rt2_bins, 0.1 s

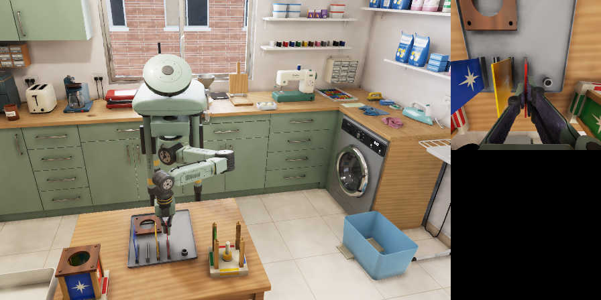R 693 -5 879, 0 0 -100, -11 99 0, 2. Base. Camera 1821 122 1803, -90 10 -43, 10 99 2

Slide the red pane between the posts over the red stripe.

0 128 128 131 128 128 128 255 128 128 128
